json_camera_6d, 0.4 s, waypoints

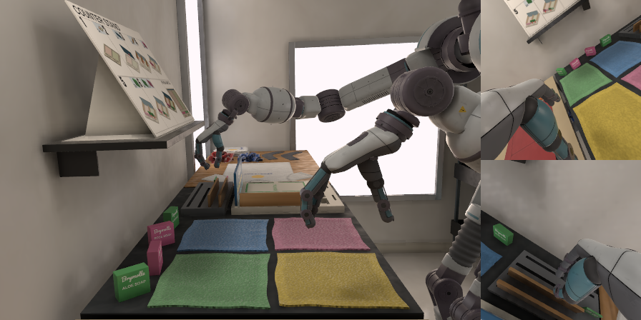R -110 14 1456, 11 98 17, -99 10 8, 17, tips 21 40 154, 30 77 155, 6 77 154. L 202 103 716, 5 98 17, 100 -3 -7, 119, tips 21 14 152, 30 -130 154, 6 -130 154. Base. Camera 434, -4 -98 -18
{"right": {"position": [-0.110, 0.014, 1.456], "rotation": [-0.065, 0.181, -0.981, -0.992, 0.098, 0.084], "gripper": 0.017, "thumb": [0.021, 0.040, 0.154], "index": [0.030, 0.077, 0.155], "middle": [0.006, 0.077, 0.154]}, "left": {"position": [0.202, 0.103, 0.716], "rotation": [0.064, -0.177, 0.982, 0.997, -0.034, -0.071], "gripper": 0.119, "thumb": [0.021, 0.014, 0.152], "index": [0.030, -0.130, 0.154], "middle": [0.006, -0.130, 0.154]}, "base": [0.000, 0.000, 0.000]}

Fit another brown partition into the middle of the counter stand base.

{"right": {"position": [-0.106, 0.101, 1.472], "rotation": [-0.062, 0.185, -0.981, -0.992, 0.092, 0.080], "gripper": 0.017, "thumb": [0.021, 0.040, 0.154], "index": [0.030, 0.077, 0.155], "middle": [0.006, 0.077, 0.154]}, "left": {"position": [0.202, 0.102, 0.716], "rotation": [0.064, -0.178, 0.982, 0.997, -0.033, -0.071], "gripper": 0.119, "thumb": [0.021, 0.014, 0.152], "index": [0.030, -0.130, 0.154], "middle": [0.006, -0.130, 0.154]}, "base": [0.000, 0.000, 0.000]}
